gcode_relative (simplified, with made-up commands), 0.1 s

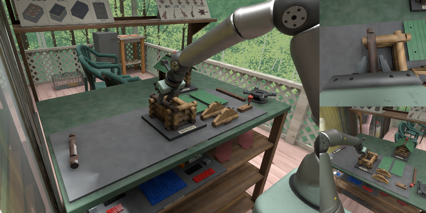R 607 181 133, 50 -3 -87, 0 -100 3, 37. Camera -55 643 504, 75 -50 -44, -55 -83 0

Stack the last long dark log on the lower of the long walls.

G91 G1 X0.0 Y3.9 Z7.9 A0.1 B-0.6 C-0.5 S37.0
